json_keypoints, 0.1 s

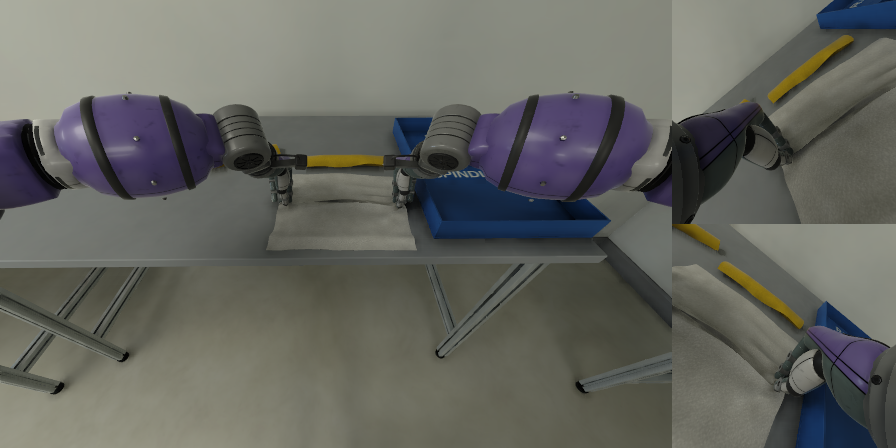R 613 -143 883, 0 0 -100, 100 3 0, 0, tips 14 36 126, 21 50 125, 4 52 126, -12 47 122. L 615 114 882, 0 0 -100, -100 4 0, 0, tips 14 -41 124, 21 -49 125, 4 -50 125, -12 -47 122. Base. Head 0 46. Camera 188 0 1238, 70 0 -72, 0 -100 0
{"right": {"points": [612.4, -143.1, 1003.3, 602.4, -143.7, 883.3, 622.7, -143.1, 883.4], "thumb": [14.3, 35.5, 125.5], "index": [20.6, 49.7, 125.4], "middle": [4.2, 51.9, 126.2], "ring": [-12.5, 47.3, 121.8]}, "left": {"points": [615.0, 114.4, 1002.4, 605.1, 114.5, 882.4, 625.1, 113.7, 882.4], "thumb": [13.8, -41.1, 124.4], "index": [20.7, -49.2, 125.3], "middle": [3.9, -50.0, 125.1], "ring": [-12.4, -46.9, 121.8]}, "base": [0.0, 0.0, 0.000], "head": [0.000, 0.800]}

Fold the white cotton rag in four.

{"right": {"points": [607.0, -143.0, 1024.1, 596.7, -143.5, 904.1, 616.7, -142.9, 904.1], "thumb": [15.8, 49.2, 121.4], "index": [19.9, 41.9, 122.6], "middle": [4.7, 47.5, 124.2], "ring": [-12.5, 47.7, 121.8]}, "left": {"points": [609.6, 115.3, 1024.3, 599.2, 115.4, 904.3, 619.2, 114.8, 904.3], "thumb": [16.1, -50.2, 121.8], "index": [20.5, -43.7, 123.6], "middle": [4.6, -48.0, 124.3], "ring": [-12.4, -46.8, 121.8]}, "base": [-0.1, 0.0, 0.000], "head": [0.000, 0.798]}
